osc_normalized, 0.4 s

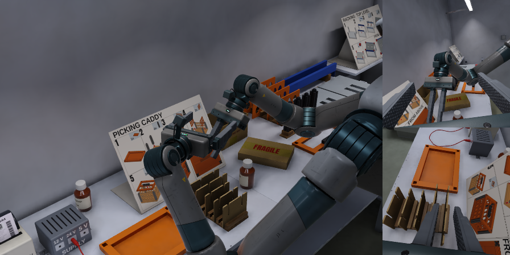R 562 190 186, 7 67 -74, 100 -10 0, 30. L 461 306 391, 23 -97 -7, -97 -23 1, 128. Base. Camera -241 1135 985, 60 -63 -49, -74 -67 -3

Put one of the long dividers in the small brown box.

[0.031, 0.112, -0.166, -0.040, 0.008, 0.021, 0.53, -0.001, -0.001, 0.001, 0.000, 0.000, 0.000, -1.00, 0.000, 0.000, 0.000]
